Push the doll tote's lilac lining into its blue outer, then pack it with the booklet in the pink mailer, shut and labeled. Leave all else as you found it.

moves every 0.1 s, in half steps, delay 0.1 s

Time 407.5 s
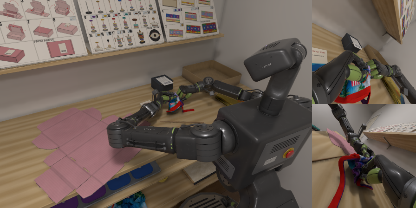C535 R537670498444581483423441476000t514541625i524548625m506551626r490543556l478542551e644647474 L530656494592514536536501407000t515459624i524449625m506450624r490457556l478458551e469631386

hold
hold
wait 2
R502500499
hold
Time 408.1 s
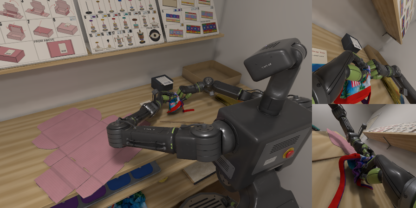C535 R537670498444581483423441476000t514541625i524548625m506551626r490543556l478542551e644648474 L530656494592514536536501407000t515459624i524449625m506450624r490457556l478458551e469631386

hold
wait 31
R502494496
R502492496500500503500
R505488496500500506500e506498500
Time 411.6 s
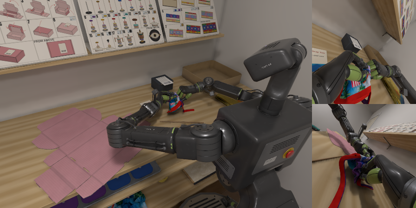C535 R537670497443580483423441476000t514540625i524548625m506551626r490543556l478542551e644648474 L530656494592514536536501407000t515459624i524449625m506450624r490457556l478458551e469631386

R506484495498500507500
R506480495496500508500
R504484492496500511500
R499486490496500514500
